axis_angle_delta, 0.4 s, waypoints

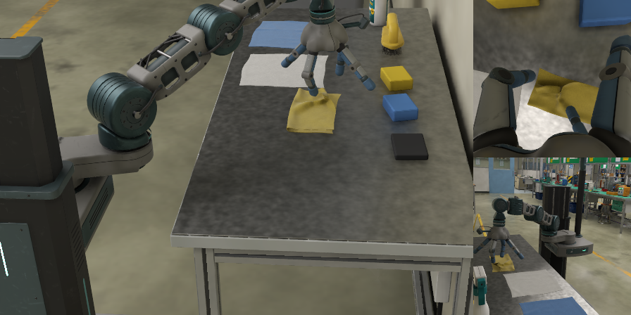R 436 -576 60, 10 -7 -99, -83 54 -12, 89, tips 0 -54 157, 124 0 139, 0 54 157, -124 0 139. Camera -1334 -612 837, 86 13 -49, 12 -99 -4

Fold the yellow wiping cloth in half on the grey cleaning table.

position: -0.6 0.7 -0.2; rotation: 0.08 0.18 0.98 18.1; gripper: 8.9; thumb: 0.0 0.0 0.0; index: 0.0 0.0 -0.1; middle: 0.0 0.0 0.0; ring: 0.0 0.0 -0.1
